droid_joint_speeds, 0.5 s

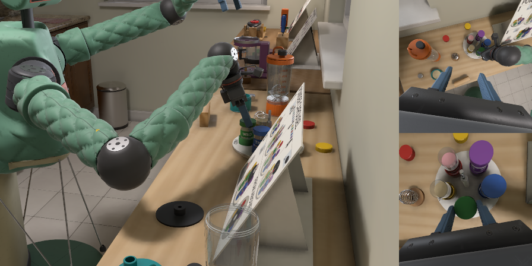R joints 76 66 -62 121 -107 96 62, 716 -371 90, 38 -6 -92, -19 -98 -1, 50. L joints 105 12 -62 90 -87 99 29, 711 -170 405, 25 -33 -91, -80 -61 0, 61. Torso joints 497. Camera 306 -1674 575, 18 91 -36, 98 -20 0

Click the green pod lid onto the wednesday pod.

[-0.03, 0.01, -0.01, 0.00, -0.02, -0.03, 0.00, 0.64, 0.00, 0.00, 0.00, -0.01, 0.00, 0.00, 0.00, 0.45, -0.001]
